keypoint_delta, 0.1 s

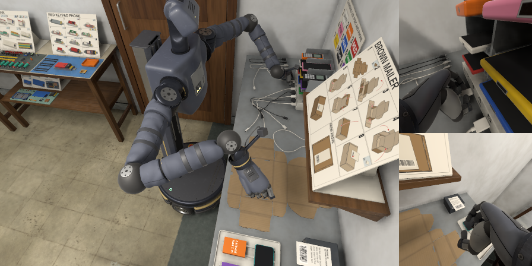R 168 755 373, 31 94 14, 42 0 -91, 13, tips 17 28 106, 17 67 108, 6 43 74, -10 40 66, -22 39 60. L 518 1012 1212, 51 86 -7, -25 7 -97, 4, tips 18 -34 106, 19 -60 109, 7 -45 63, -10 -43 56, -22 -42 50. Base. Camera 1804, -5 77 63, 100 6 0

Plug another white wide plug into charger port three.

R502501499498501504502501496t500499500i500501499m500500500r500500500l500500500 L511500501498498489496502480t503481489i503520487m500500500r500501500l501501501 B500500500
